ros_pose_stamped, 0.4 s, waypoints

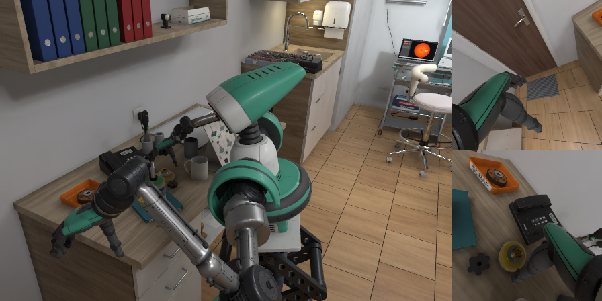R 485 -396 80, 1 1 -100, 100 1 1, 96, tips 15 -12 123, 24 105 124, 7 106 125, -10 40 66, -21 39 60. L 354 480 373, 0 0 -100, -100 0 0, 96, tips 15 12 123, 21 -106 124, 4 -106 125, -13 -107 122, -28 -104 102. Base. Camera 4 1020 914, 12 -88 -46, -99 -15 3
right_pose: {position: {x: 0.4848, y: -0.3959, z: 0.0803}, orientation: {x: -0.704, y: -0.710, z: -0.006, w: 0.000}}
right_gripper: {position: 0.0960}
right_thumb: {thumb_x: 0.0154, thumb_y: -0.0118, thumb_z: 0.1231}
right_index: {index_x: 0.0235, index_y: 0.1055, index_z: 0.1244}
right_middle: {middle_x: 0.0066, middle_y: 0.1060, middle_z: 0.1252}
right_ring: {ring_x: -0.0100, ring_y: 0.0403, ring_z: 0.0661}
right_little: {little_x: -0.0214, little_y: 0.0389, little_z: 0.0596}
left_pose: {position: {x: 0.3539, y: 0.4796, z: 0.3730}, orientation: {x: 0.707, y: -0.707, z: 0.000, w: 0.000}}
left_gripper: {position: 0.0960}
left_thumb: {thumb_x: 0.0150, thumb_y: 0.0120, thumb_z: 0.1231}
left_index: {index_x: 0.0211, index_y: -0.1057, index_z: 0.1242}
left_middle: {middle_x: 0.0040, middle_y: -0.1062, middle_z: 0.1253}
left_ring: {ring_x: -0.0126, ring_y: -0.1069, ring_z: 0.1215}
left_little: {little_x: -0.0282, little_y: -0.1044, little_z: 0.1022}
base: {forward: 0.0000, left: 0.0000, turn_left: 0.000}

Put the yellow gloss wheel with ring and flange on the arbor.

right_pose: {position: {x: 0.4848, y: -0.3950, z: 0.0139}, orientation: {x: -0.704, y: -0.710, z: -0.006, w: 0.000}}
right_gripper: {position: 0.0957}
right_thumb: {thumb_x: 0.0153, thumb_y: -0.0120, thumb_z: 0.1234}
right_index: {index_x: 0.0236, index_y: 0.1053, index_z: 0.1245}
right_middle: {middle_x: 0.0066, middle_y: 0.1062, middle_z: 0.1252}
right_ring: {ring_x: -0.0100, ring_y: 0.0404, ring_z: 0.0663}
right_little: {little_x: -0.0212, little_y: 0.0389, little_z: 0.0596}
left_pose: {position: {x: 0.3538, y: 0.4795, z: 0.3730}, orientation: {x: 0.707, y: -0.707, z: 0.000, w: 0.000}}
